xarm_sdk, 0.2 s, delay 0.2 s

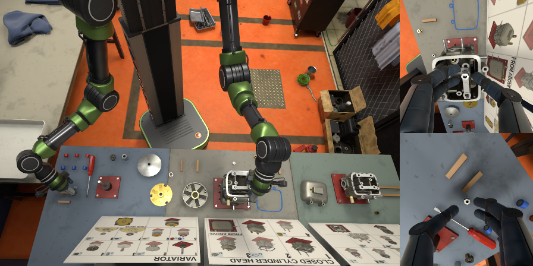R 324 -618 50, 0 0 -100, -94 -33 0, 25, tips 0 -22 145, 12 20 147, -12 20 147. L 710 16 251, -1 0 -100, 77 -64 -1, 21, tips 0 19 146, 12 -19 147, -12 -19 147. Base. Camera 740 -253 1080, -34 23 -91, 48 88 4
right.set_servo_cartesian([323.9, -617.9, 50.3, -179.9, 0.1, -70.8])
right.set_gripper_position(170)
right.move_thumb(0.0, -21.8, 145.5)
right.move_index(11.5, 20.5, 146.6)
right.move_middle(-11.5, 20.4, 146.7)
left.set_servo_cartesian([710.2, 15.6, 251.3, -179.4, 0.2, 50.5])
left.set_gripper_position(143)
left.move_thumb(0.0, 19.4, 145.6)
left.move_index(11.5, -19.1, 146.7)
left.move_middle(-11.5, -18.9, 146.9)
base.move(0.0, 0.0, 0.0)

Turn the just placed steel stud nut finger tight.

right.set_servo_cartesian([324.0, -617.8, 50.4, -179.9, 0.0, -70.8])
right.set_gripper_position(177)
right.move_thumb(0.0, -22.0, 146.1)
right.move_index(11.5, 20.8, 146.7)
right.move_middle(-11.5, 20.8, 146.8)
left.set_servo_cartesian([712.1, 14.9, 252.3, -180.0, -0.1, 60.8])
left.set_gripper_position(142)
left.move_thumb(0.0, 19.3, 145.6)
left.move_index(11.5, -19.3, 146.6)
left.move_middle(-11.5, -18.8, 146.9)
base.move(0.0, 0.1, 0.0)
